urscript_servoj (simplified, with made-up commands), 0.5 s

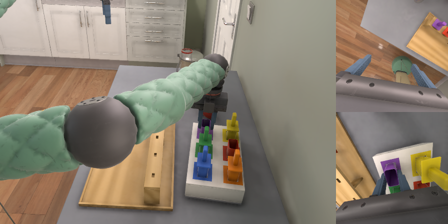R joints 108 20 -113 75 -69 80 -18, 928 -47 94, -1 0 -100, 92 -38 -1, 29. L joints 132 65 -107 108 112 -105 43, 658 420 332, 0 0 -100, 0 -100 0, 110. Torso joints 581. Camera 577 -798 690, 23 80 -56, 97 -25 4
right: servoj([1.8845, 0.3568, -1.9648, 1.3030, -1.2102, 1.3902, -0.3218])
right: rq_move(187)
left: servoj([2.2965, 1.1375, -1.8658, 1.8836, 1.9619, -1.8249, 0.7513])
left: rq_move(0)
set_torso([0.581])

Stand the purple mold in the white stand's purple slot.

right: servoj([1.8820, 0.3560, -1.9651, 1.2997, -1.2095, 1.3901, -0.3177])
right: rq_move(152)
left: servoj([2.2958, 1.1364, -1.8660, 1.8822, 1.9618, -1.8247, 0.7507])
